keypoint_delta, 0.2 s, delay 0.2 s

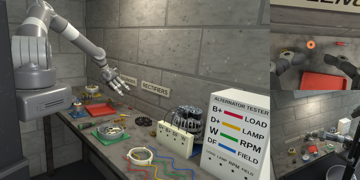R -111 364 1312, 42 88 24, 61 -8 -79, 36, tips 0 -31 158, 30 122 159, 0 28 160, -30 122 159. Base. Camera 472, 1 26 97, 100 -5 0

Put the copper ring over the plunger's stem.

R513549532534489499518489478t500499500i500503497m500500500r500503497 B500500500
